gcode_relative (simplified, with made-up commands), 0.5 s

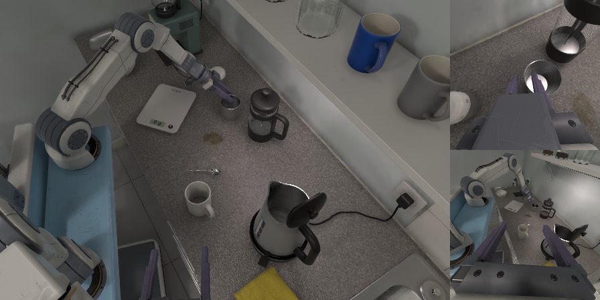R 531 -246 464, 18 91 -38, 98 -19 1, 80. L 808 467 75, 66 -18 -73, -19 -98 6, 28. Camera 569 -442 1074, 13 55 -83, 97 -23 0

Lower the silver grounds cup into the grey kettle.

T2 G91 G1 X1.1 Y-1.1 Z2.4 A4.6 B15.7 C-0.1 S27.8
